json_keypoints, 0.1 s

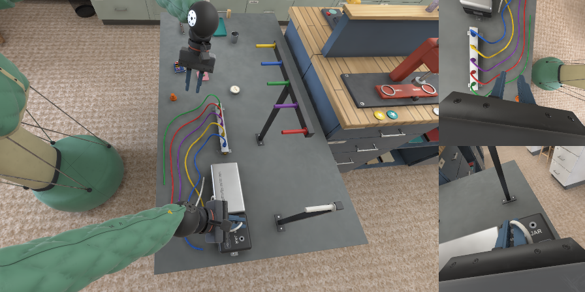R 892 -604 92, 80 -16 -57, -20 -98 0, 8. L 815 -148 217, -24 -33 -91, -95 26 15, 25. Camera 764 -639 742, 16 43 -89, 97 -21 8
{"right": {"points": [795.5, -583.9, 160.9, 894.7, -589.7, 92.1, 889.0, -617.5, 92.1]}, "left": {"points": [843.3, -108.6, 327.1, 793.2, -142.3, 221.0, 836.2, -154.0, 214.0]}}

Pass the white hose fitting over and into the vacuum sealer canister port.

{"right": {"points": [796.1, -584.0, 158.5, 893.9, -593.8, 89.0, 889.9, -613.4, 89.0]}, "left": {"points": [842.7, -108.9, 327.5, 792.7, -142.6, 221.3, 835.8, -154.4, 214.4]}}
